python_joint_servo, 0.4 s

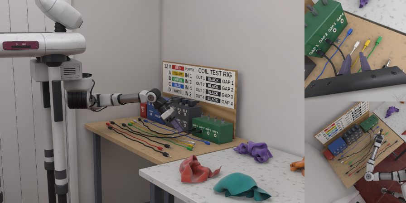R joints -70 76 87 121 111 62 -16, 765 -17 77, 52 -37 -77, -58 -81 0, 26. Torso joints 620. Base. Camera -157 -1826 617, 38 90 -19, 92 -39 0
arm.servo_j([-1.220, 1.319, 1.515, 2.114, 1.939, 1.076, -0.280])
arm.gripper.move(0.026)
torso.move(0.620)
base.move(0.000, 0.000, 0.000)

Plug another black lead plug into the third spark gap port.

arm.servo_j([-1.290, 1.309, 1.523, 2.123, 1.684, 1.054, 0.127])
